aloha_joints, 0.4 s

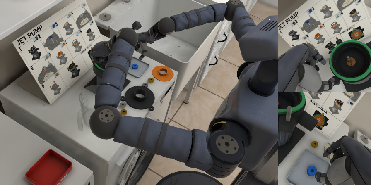R joints 90 58 -99 108 58 -54 63, 581 -232 82, 1 11 -99, 100 2 1, 25, tips 15 19 125, 15 75 126, 7 43 74, -10 41 65, -21 39 59. L joints 92 20 -79 93 59 -85 73, 597 2 204, -1 -10 -100, -100 0 1, 25, tips 15 -19 125, 15 -75 125, 6 -43 74, -10 -40 66, -22 -39 59. Torso joints 671. Base. Camera 119 760 1059, 26 -61 -75, -87 -49 11
[1.605, 0.353, -1.385, 1.617, 1.033, -1.481, 1.272, 0.26, 0.015, -0.019, 0.125, 0.015, -0.075, 0.125, 0.006, -0.043, 0.074, -0.010, -0.040, 0.066, -0.022, -0.039, 0.059, 1.578, 1.006, -1.735, 1.877, 1.011, -0.949, 1.097, 0.26, 0.015, 0.019, 0.125, 0.015, 0.075, 0.126, 0.007, 0.043, 0.074, -0.010, 0.041, 0.065, -0.021, 0.039, 0.059, 0.671, 0.000, 0.000, 0.000]

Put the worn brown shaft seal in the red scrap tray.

[1.604, 0.171, -1.394, 1.403, 1.002, -1.437, 1.257, 0.26, 0.014, -0.019, 0.124, 0.016, -0.075, 0.125, 0.006, -0.043, 0.075, -0.010, -0.040, 0.066, -0.021, -0.039, 0.060, 1.539, 0.996, -1.761, 1.881, 0.953, -0.927, 1.161, 0.26, 0.015, 0.019, 0.125, 0.015, 0.075, 0.126, 0.007, 0.043, 0.074, -0.010, 0.041, 0.066, -0.021, 0.039, 0.059, 0.672, 0.000, 0.000, 0.000]
